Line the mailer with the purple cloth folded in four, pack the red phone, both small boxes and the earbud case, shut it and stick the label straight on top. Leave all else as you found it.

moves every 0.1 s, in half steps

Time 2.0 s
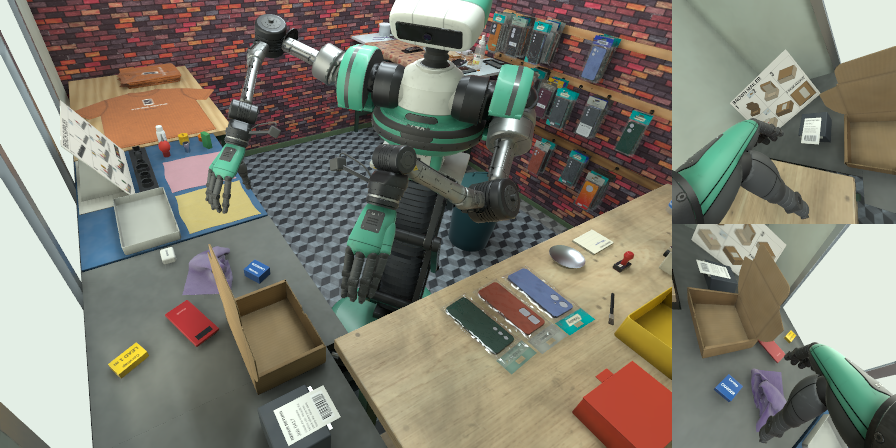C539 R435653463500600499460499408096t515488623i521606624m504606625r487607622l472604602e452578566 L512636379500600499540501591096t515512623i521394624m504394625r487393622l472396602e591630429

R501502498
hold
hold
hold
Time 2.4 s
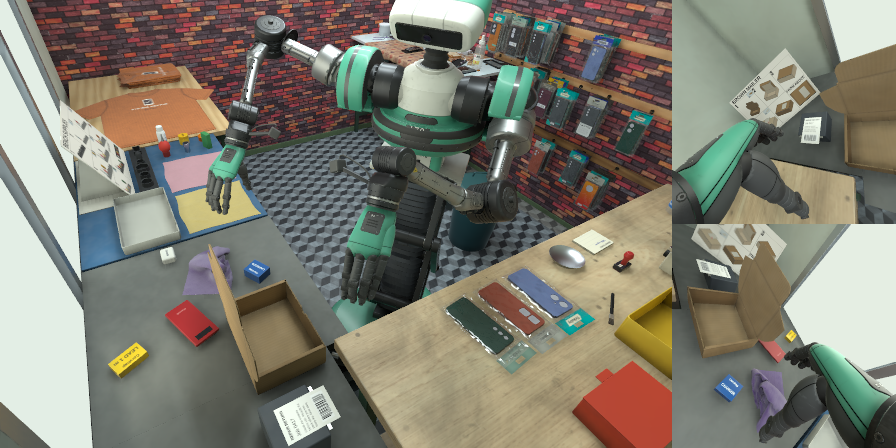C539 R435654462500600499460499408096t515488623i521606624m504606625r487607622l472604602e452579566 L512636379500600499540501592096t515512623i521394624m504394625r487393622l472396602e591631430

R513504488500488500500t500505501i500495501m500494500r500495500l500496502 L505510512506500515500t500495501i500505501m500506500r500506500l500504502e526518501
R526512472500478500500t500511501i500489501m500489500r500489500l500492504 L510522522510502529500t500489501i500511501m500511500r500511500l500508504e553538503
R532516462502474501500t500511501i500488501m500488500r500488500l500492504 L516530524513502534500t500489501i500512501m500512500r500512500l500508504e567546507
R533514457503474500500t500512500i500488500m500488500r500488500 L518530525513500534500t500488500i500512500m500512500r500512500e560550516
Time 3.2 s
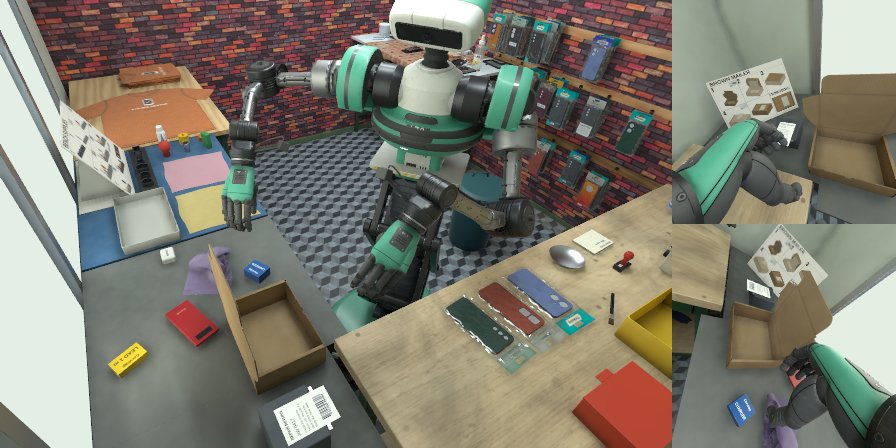C539 R447660447501600501493501400052t515513624i521580626m504580625r488580622l473583609e446607556 L516648391458589516542504591060t515490624i521415626m504416625r488417622l473413609e611650438

R533514457500474500500t501515498i500493499m500497499r500495500l500493500 L515538531511500533500t500499500i500502500m500502500r500502500l500502500
R535516462500472500500t500501500i500496500m500496500r500497500l500499500 L515540531513500534500t500496500i500504500m500505500r500504500l500504500
R536516467500472500500t500502500m500495500l500497500 L513540534513502534500t500501500i500501500m500502500l500503500
R536516473500472500500t500499500m500500501 L512542536513502534500t501485498i500508499m500503499
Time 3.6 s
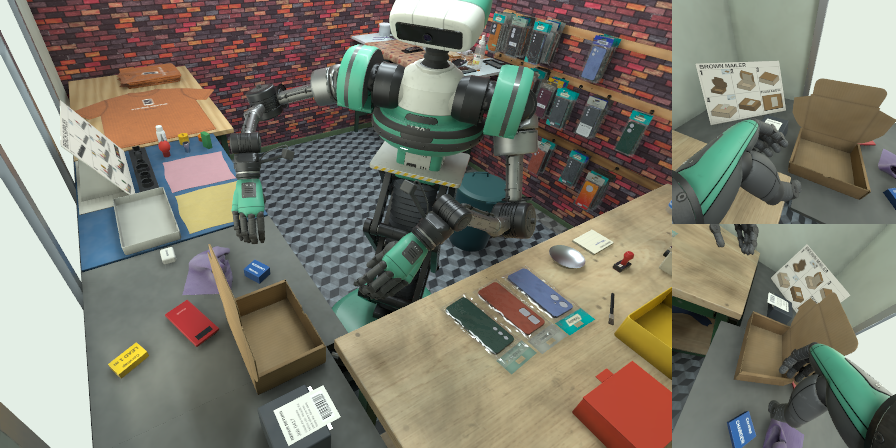C539 R454663439500600502513502401044t515518624i521576626m504577625r488577622l472580609e446622546 L518656398437574524541506591053t515487624i521419626m504419625r488421622l473418609e620661450

R535518480498472499500t501515498i500493499m500498499r500499500 L511544540513500534500t500499500i500502500m500502500
R536520486498472499500t499500500i500499500m500499500 L508546543511500533500t500492499i500505499m500504499
R537522490498470499500t499497501i500501500m500498500 L506548549511500533500t499506500i500498500m500501500
R542524494498468499500 L505550554513500534500t499504500i500499500
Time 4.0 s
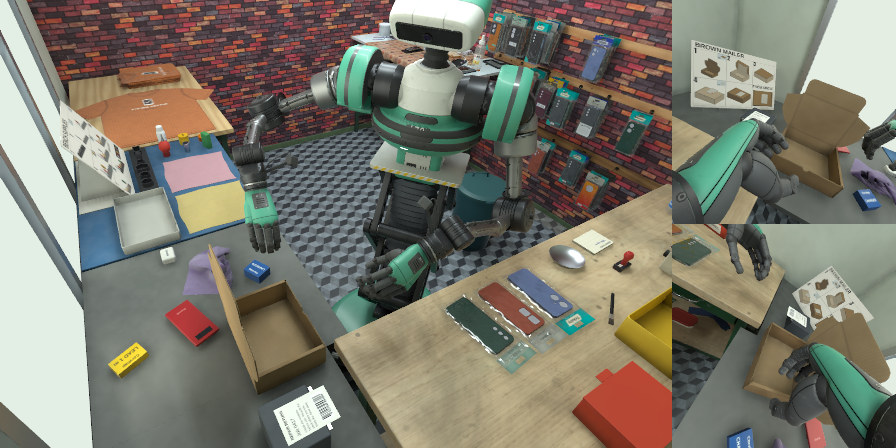C539 R462668435501600502535501406040t515520624i521575625m504576625r488576622l472579609e448627540 L519665408421554530540507591044t515481624i521423625m504422625r488421622l473419609e628668466

R546528495497468497500 L502552559513500534500m500499501
R550534490497468497500 L504556564512500536500
R555538478496466499500 L506560570510500535500
R558536468494466500500 L509560567510498532500
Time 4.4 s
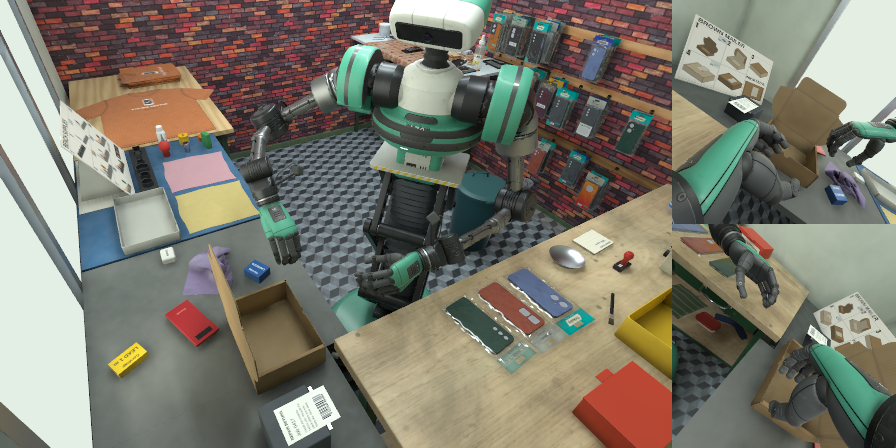C539 R473676432501600499556499417042t515518625i521575625m504576625r488576622l472579609e451634535 L520676422411530534538509592048t515485624i521422625m504421626r488421622l473419609e636670481

R541522477497478500500 L508540541507498519500e529494522
hold
L499498502
hold
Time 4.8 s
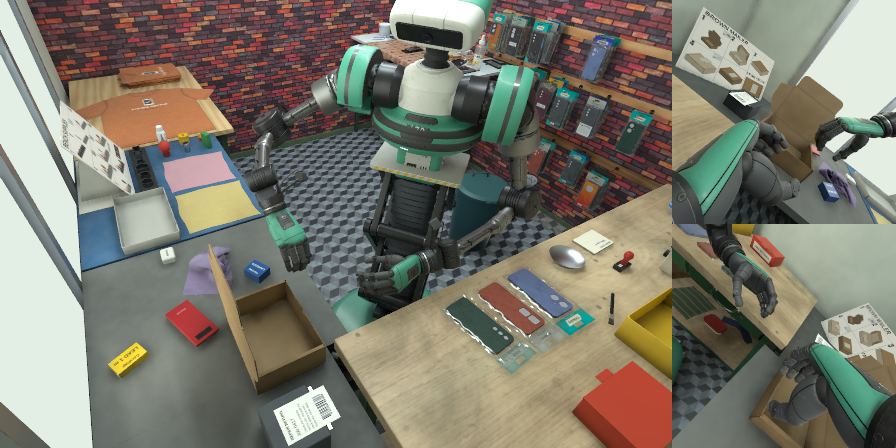C539 R477678430501600499562498421042t515518625i521576625m504576625r488576622l472579609e452637531 L520679425409524534537509593048t515485624i521422625m504422626r488421622l473419609e640669483

L499498502
hold
B502499497
B506498488
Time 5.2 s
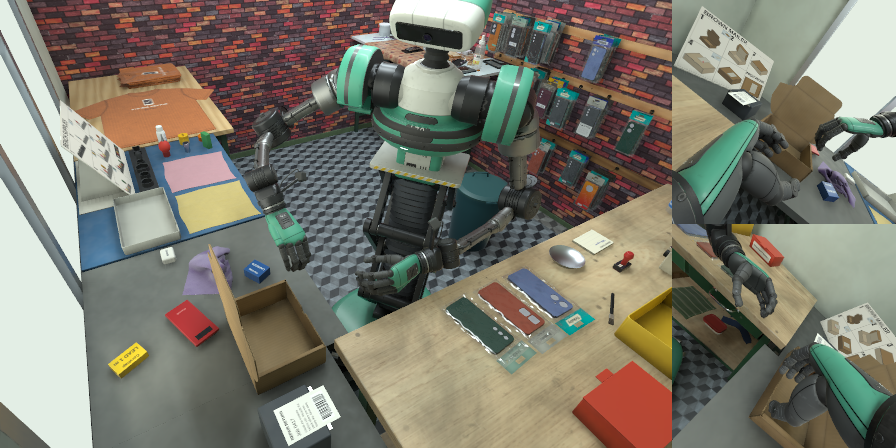C539 R476677430501600498561498421042t515518625i521576625m504576625r488576622l472579609e452637531 L520679425409524535538509592048t515485624i521422625m504422626r488421622l473419609e639669483

B513496474
B520493460
B526490448
B531488438
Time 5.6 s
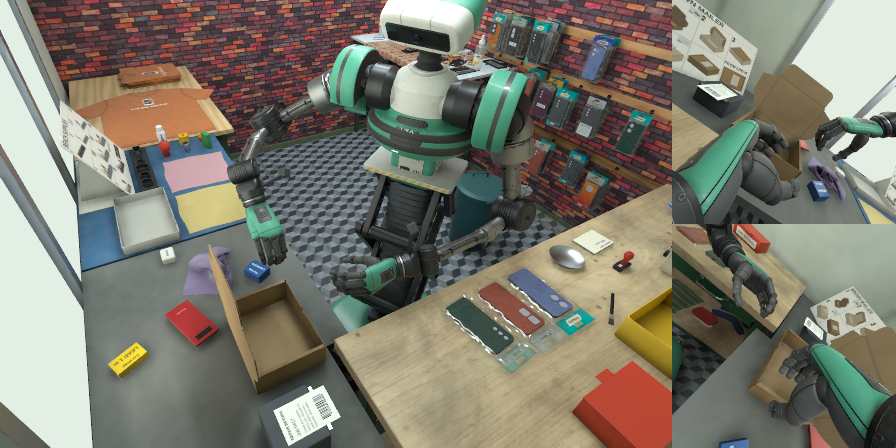C539 R459677436501600498551498414042t515518625i521576625m504576625r488576622l472579609e449637538 L502679425414524546549509587048t515485624i521422625m504422626r488421622l473419609e630669470

B535486431
B537485426
B537485423
B537485423
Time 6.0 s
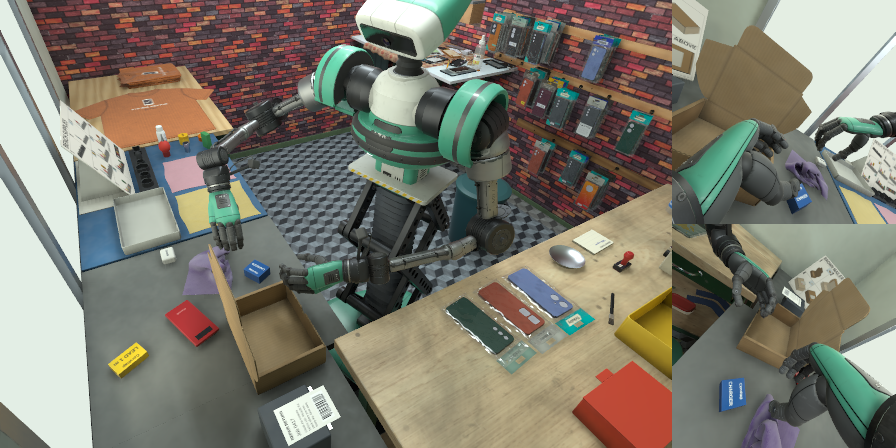C539 R431678450501600498531498405042t515518625i521576625m504576625r488576622l472579609e444637551 L470679431426524563567509574048t515485624i521422625m504422626r488421622l473419609e606669447

B536485427
B533486433
B529489441
B524491451
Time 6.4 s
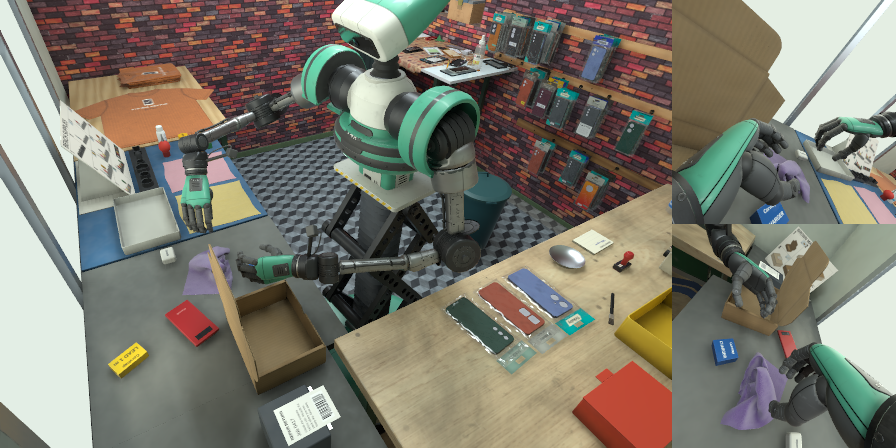C539 R409678468501600498512498401042t515518625i521576625m504576625r488576622l472579609e442637565 L445679441440524576580509560048t515485624i521422625m504422626r488421622l473419609e580669431

B518494464
B511496478
hold
hold
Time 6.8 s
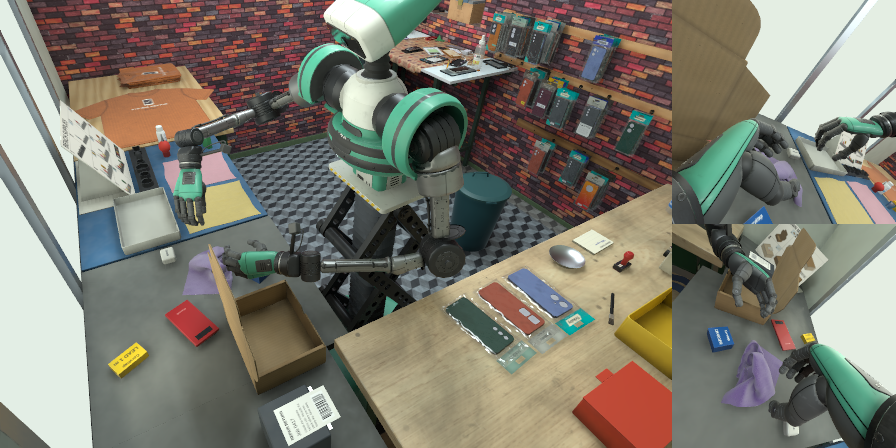C539 R404678473500600498507498400042t515518625i521576625m504576625r488576622l472579609e441637571 L438679445444524579583509556048t515485624i521422625m504422626r488421622l473419609e569669426

hold
hold
hold
R497504495
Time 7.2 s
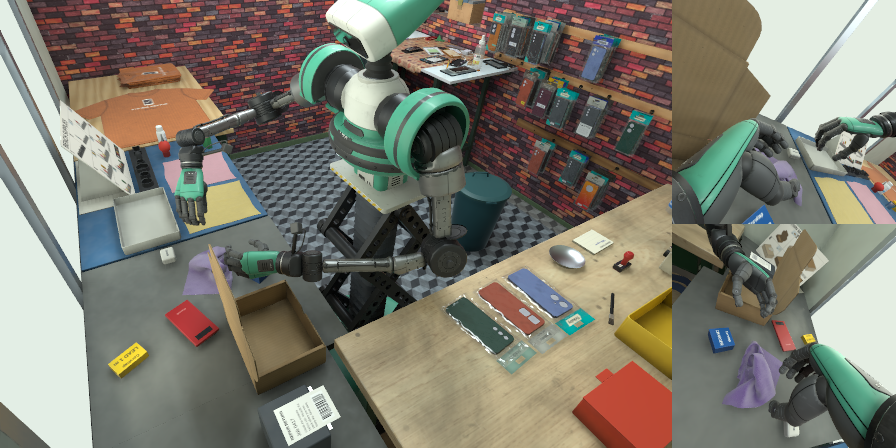C539 R405677473500600498507498400042t515518625i521576625m504576625r488576622l472579609e442637571 L438679445444524579583509556048t515485624i521422625m504422626r488421622l473419609e570669426

R492522469
R488544440t500499500i500501500
R486556423
R485560422500502500500
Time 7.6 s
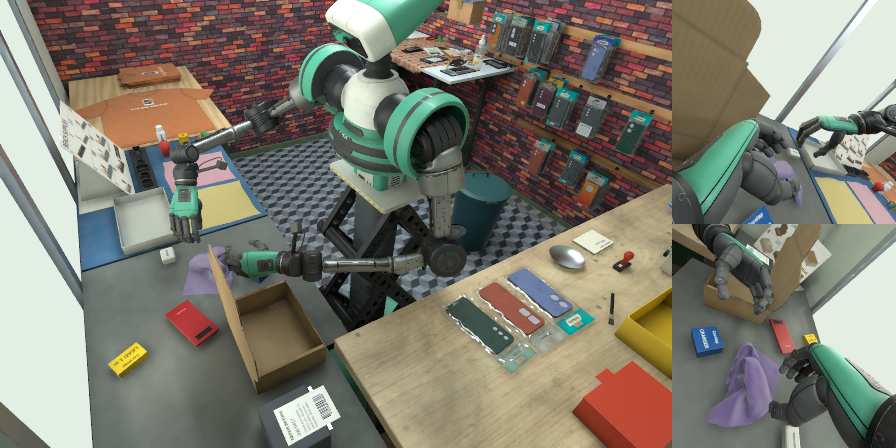C539 R402687461501600498507498400043t514518625i521576625m504576625r488576622l472579609e440642560 L438679445444524579583509556048t515485624i521422625m504422626r488421622l473419609e570669426

R484560423
R485560425
R485558425
R487556432499502502500
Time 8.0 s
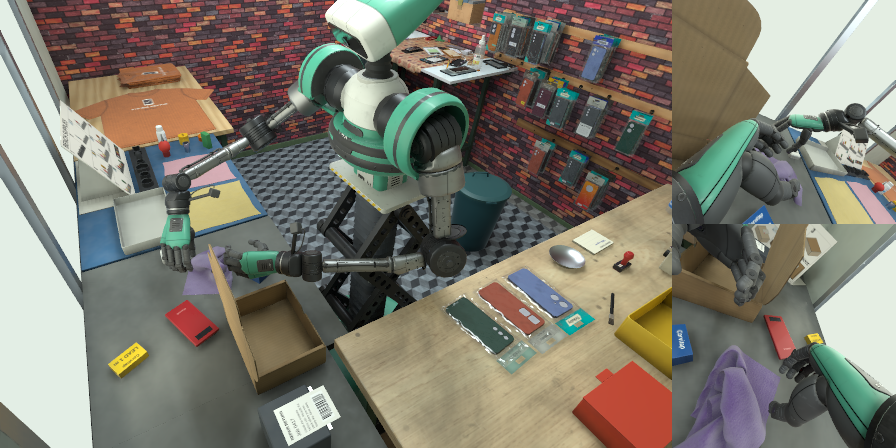C539 R399699445501600499506498400043t514518625i521576625m504576625r488576622l472579609e440646542 L438679445444524579583509556048t515485624i521422625m504422626r488421622l473419609e570669426

R491536458
R497514485
hold
hold
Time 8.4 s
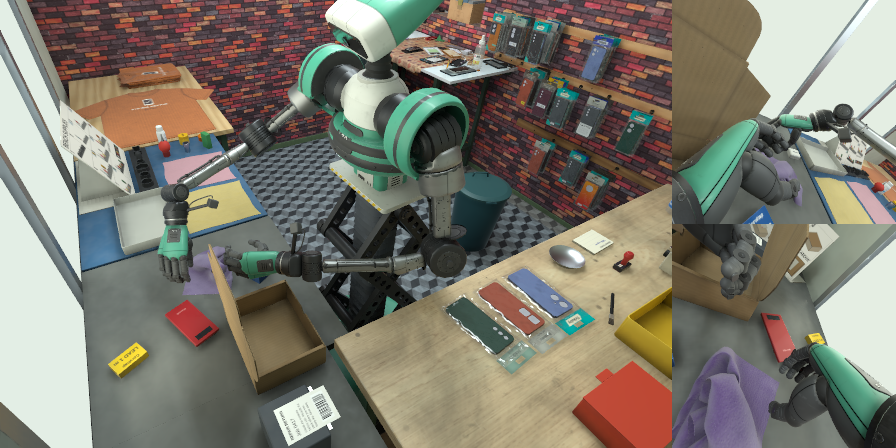C539 R398703442501600498505498400043t514518625i521576625m504576625r488576622l472579609e440647535 L438679445444524579583509556048t515485624i521422625m504422626r488421622l473419609e570669426

R499500502
hold
R499516502i500499500
R499546507
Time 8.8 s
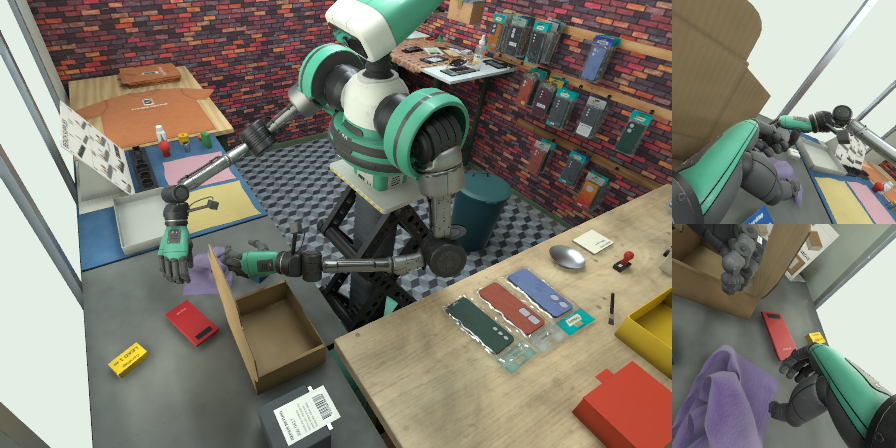C539 R398705442501600498505498400043t514518625i521576625m504576625r488576622l472579609e440647535 L438679445444524579583509556048t515485624i521422625m504422626r488421622l473419609e570669426

R499562510
R500556506
R499536502
hold
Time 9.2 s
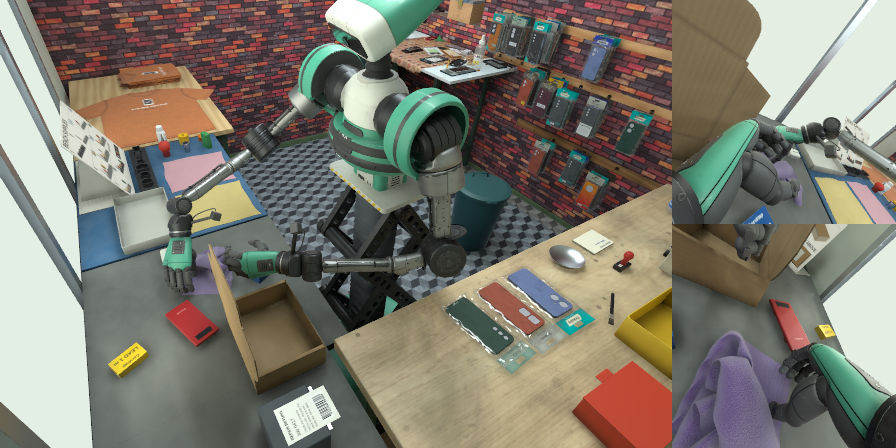C539 R398715443501600498505498400044t515517625i521576625m504576625r488576622l472579609e443649533 L438679445444524579583509556048t515485624i521422625m504422626r488421622l473419609e570669426

R500504500
Rt501501500
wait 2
R502506501
R502508501
R502508501500502500500
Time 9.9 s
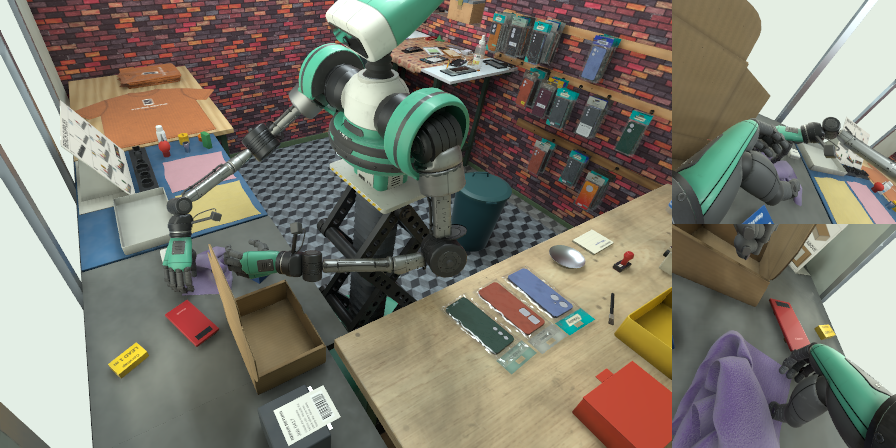C539 R398715443500600498505498400044t515517625i521576625m504576625r488576622l472579609e443649532 L439679445444524579583509556048t515485624i521422625m504422626r488421622l473419609e570669426

Rt501502499
hold
hold
Rt501505500i500495500m500495500r500495500l500495500
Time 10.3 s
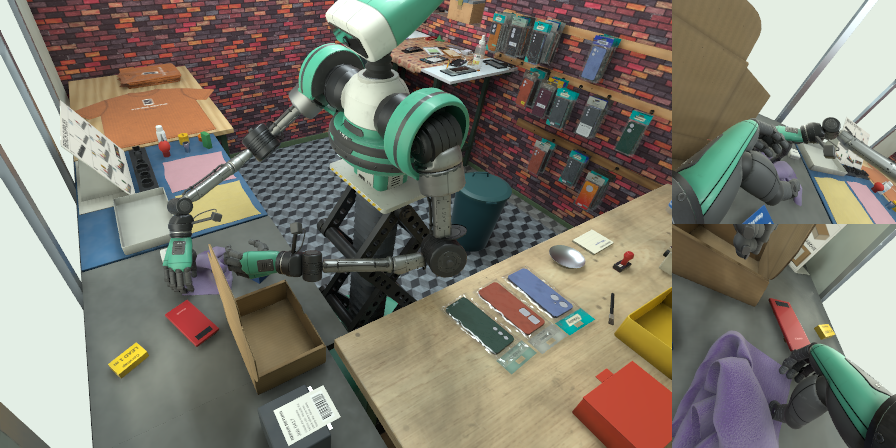C539 R398715443500600498504498400042t515518624i521575625m504575625r488576622l472579609e443649533 L439679445444524579583509556048t515485624i521422625m504422626r488421622l473419609e570669426

R500506503t500504501
Ri500495500m500495500r500495500
Rt500504500i500495500m500495500r500495500l500495500
Rt500504500i500495500m500495500r500495500l500495500
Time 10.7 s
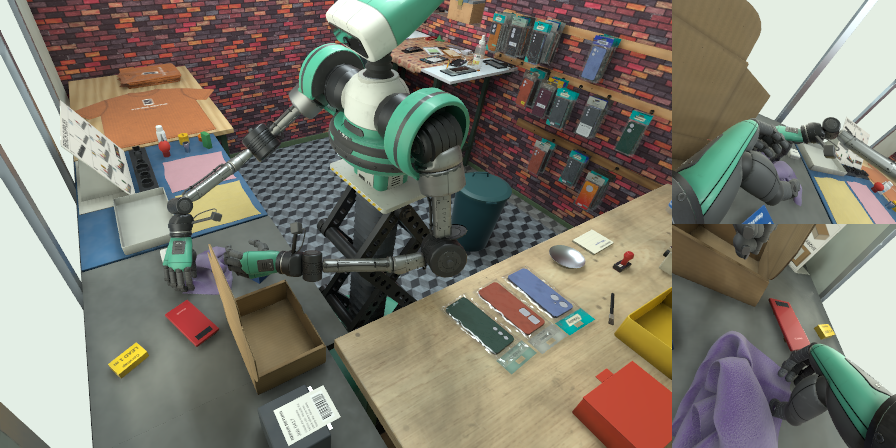C539 R398715443500600498504498400032t515521624i521569625m504569625r488569622l472572609e443649533 L439679445444524579583509556048t515485624i521422625m504422626r488421622l473419609e570669426

Rt500505500i500495500m500495500r500495500l500495500
Ri500495500m500495500r500495500l500495500
Rt500505500i500495500m500495500r500495500l500495500
Rt500505500i500495500m500495500r500495500l500495500
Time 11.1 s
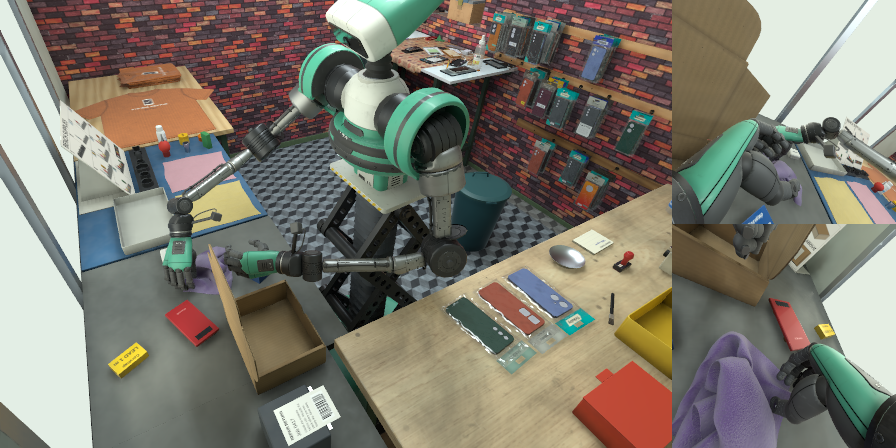C539 R398715443500600499504499400023t515524624i521563626m504562625r488563622l472566609e443649533 L439679445444524579583509556048t515485624i521422625m504422626r488421622l473419609e570669426

Rt500505500i500495500m500495500r500495500l500494500
Rt500506500i500495500m500495500r500495500l500494500
Rt500506500i500494500m500495500r500494500l500494500
Rt500506500i500494500m500495500r500494500l501494500
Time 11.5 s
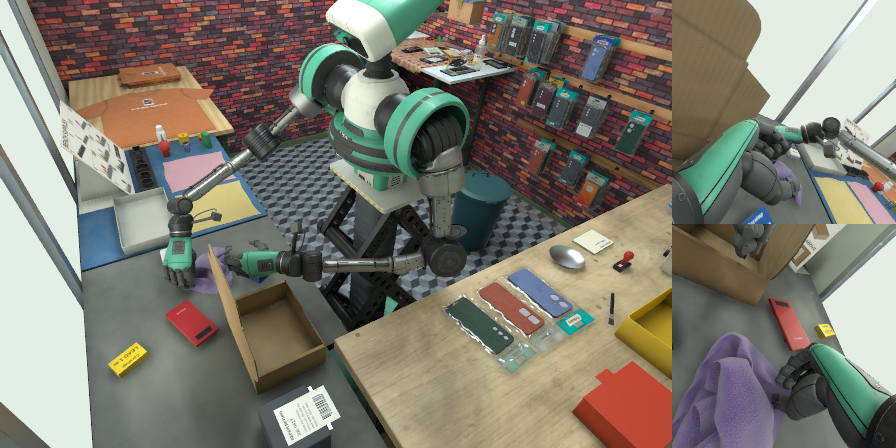C539 R398715443500600498504498400011t515530625i521556626m504556625r488557622l472558609e443649533 L439679445444524579583509556048t515485624i521422625m504422626r488421622l473419609e570669426

Rt500506500i500494500m500495500r500494500l501494500
Rt500506500i500494500m500495500r500494500l500494500
Rt500506500i500494499m500495500r500494500l500494500
Rt500506500i500494498m500495500r500495500l500495500
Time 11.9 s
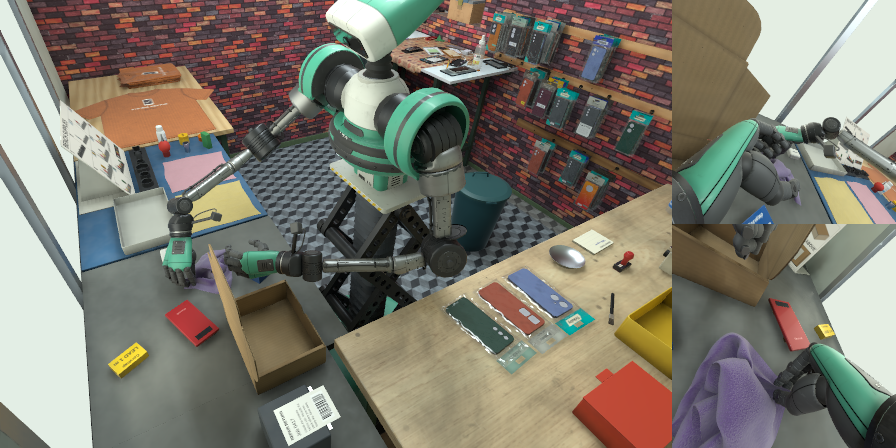C539 R398715443500600498504498400000t515535625i521550626m504550625r488549622l472551610e443649533 L439679445444524579583509556048t515485624i521422625m504422626r488421622l473419609e570669426

Rt500507500m500495500
Rt501512496i499493497m500498498
Rt502522492i498488495m500495497
Rt504530487i498483493m501492496
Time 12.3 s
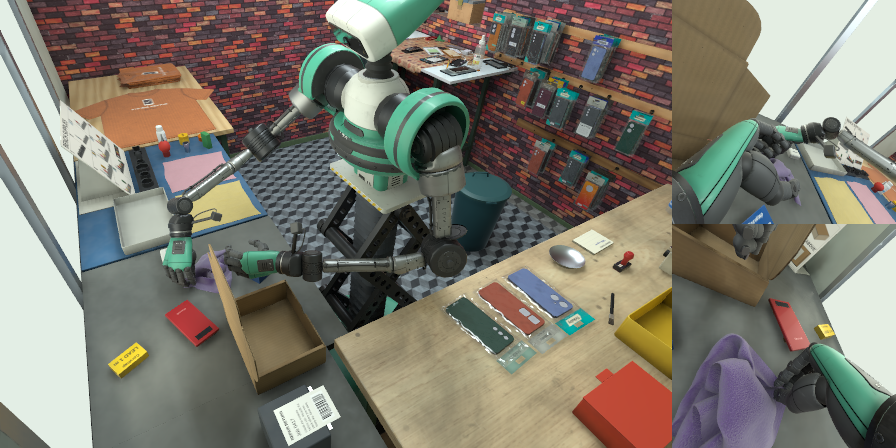C539 R398715443500600498504498400000t514537625i520550625m504549625r488547622l472549610e443649533 L439679445444524579583509556048t515485624i521422625m504422626r488421622l473419609e570669426

Rm501492496
hold
hold
R500482503
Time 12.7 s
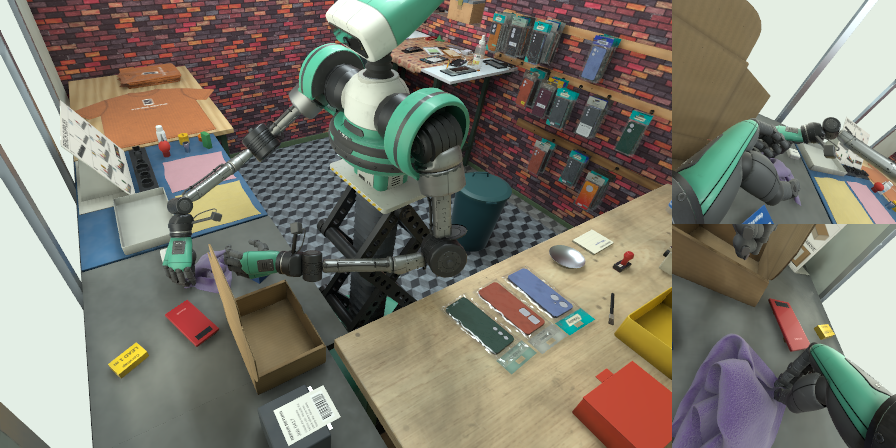C539 R398715443500600498504498400000t514537625i520549625m504549625r488547622l472549610e443649533 L439679445444524579583509556048t515485624i521422625m504422626r488421622l473419609e570669426

R500452503
R500416503
R505396507497498500500
R513390516494496500500e480476549
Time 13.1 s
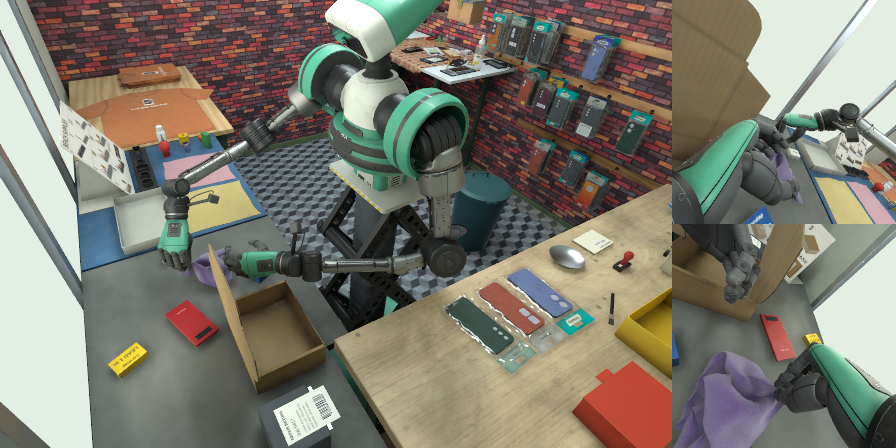C539 R398697444500600497505497400000t513537625i520549625m504549625r488547622l472549610e440647538 L438679445444524579583509556048t515485624i521422625m504422626r488421622l473419609e570669426

R519392527492494501500 L497504500t500497500i500503500m500503500r500503500l500503500
R523394532489494501500 L477526502t501496500i500502500m500502500r500504500l500504500
R524396533487494500500 L459544502t501484498i500508499m500504499
R521396534487492500500 L467534501t500499500i500501500m500501500
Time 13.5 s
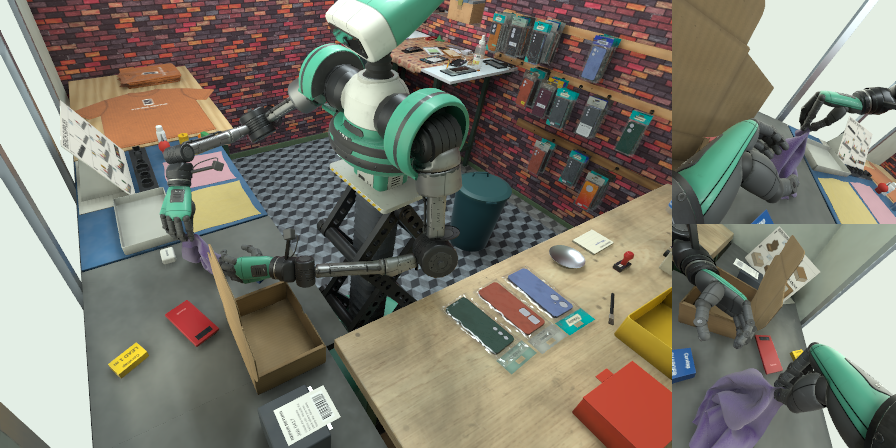C539 R403674450499599488509488401000t513537625i520549625m504549625r488547622l472549610e438643551 L433685445444524579583509556035t515476623i521427625m504425625r488425622l473423609e565670427

R520396530487492500500 L487514502t501489498i500506499m500505499
R518392523490494499500 Lt500506501i500498501m500501500
R514390517492494501500 L503500500
R508390512492494501500
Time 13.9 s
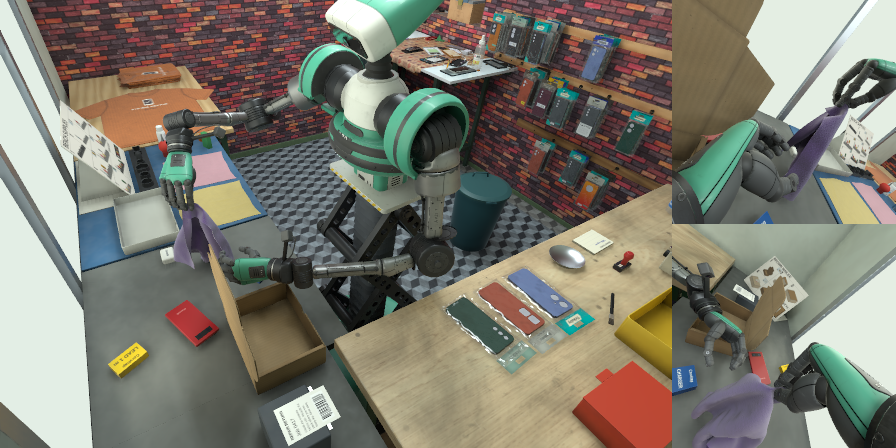C539 R406651454498598481514481403000t513537625i520549625m504549625r488547622l472549610e436637557 L432685445444524579583509556038t515479624i521426626m504426625r488425622l473423609e563671428

R504390508490496499500
R500388506490496499500
R500388506492494501500 L500500500500502500500
R503388505492494501500
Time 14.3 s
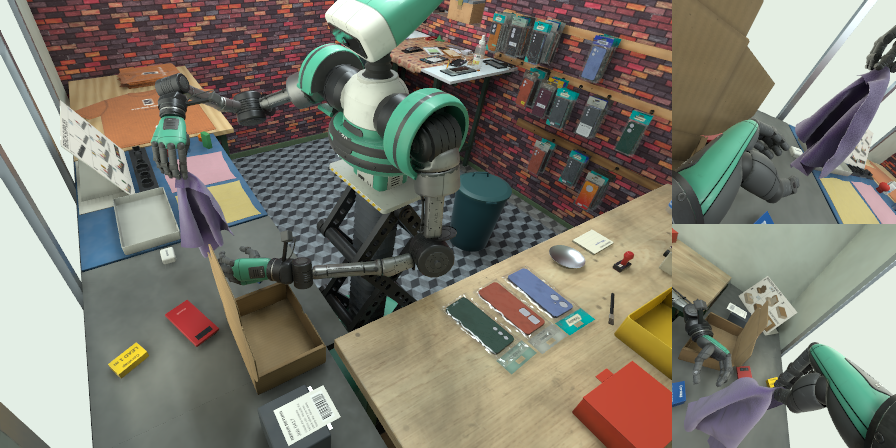C539 R407628456498597474518475405000t513537625i520549625m504549625r488547622l472549610e432631556 L432685445445524580583509555040t515481624i521426626m504426625r488425622l473423609e563671428

R502388504492496501500
R502390504492496501500e478456479
R502398504492496501500
R502434504
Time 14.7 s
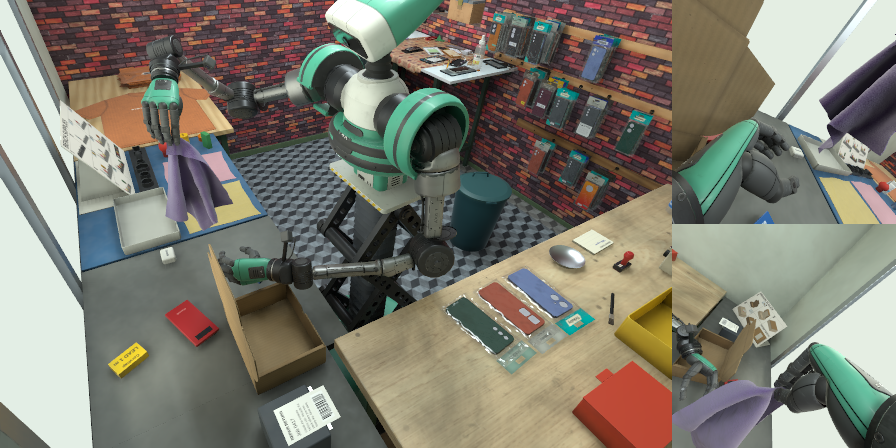C539 R407606456498595468521469407000t513537625i520549625m504549625r488547622l472549610e428622551 L432685445445524580583509555040t515481624i521426626m504426625r488425622l473423609e563671428

hold
hold
hold
hold
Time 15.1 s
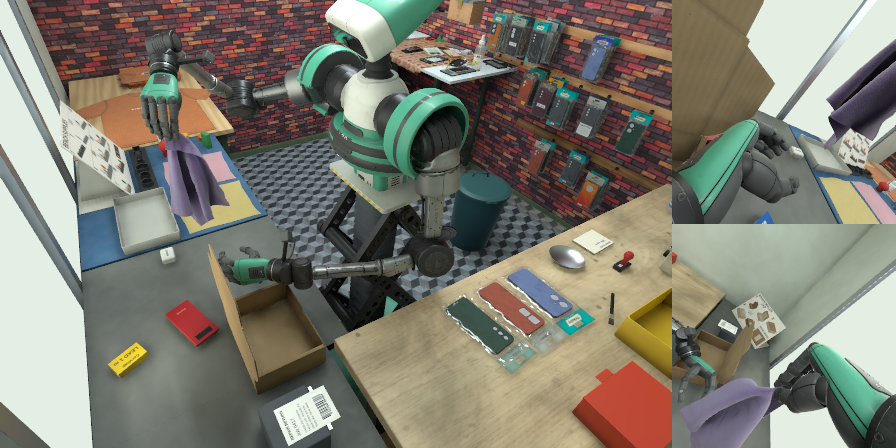C539 R407605456498595468521469407000t513537625i520549625m504549625r488547622l472549610e427621551 L432686445445524580583509555040t515481624i521426626m504426625r488425622l473423609e563671428

hold
hold
hold
hold
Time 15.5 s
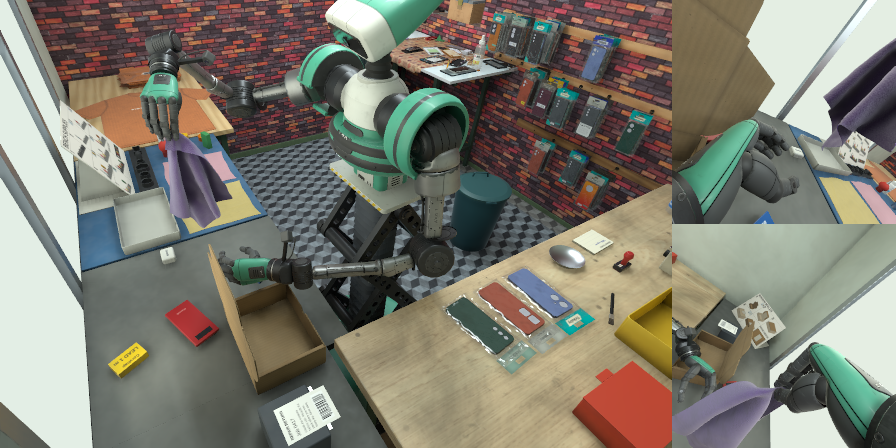C539 R407605456498595468521469407000t513537625i520549625m504549625r488547622l472549610e427621551 L432686445445524580583509555040t515481624i521426626m504426625r488425622l473423609e563671428

hold
hold
hold
hold
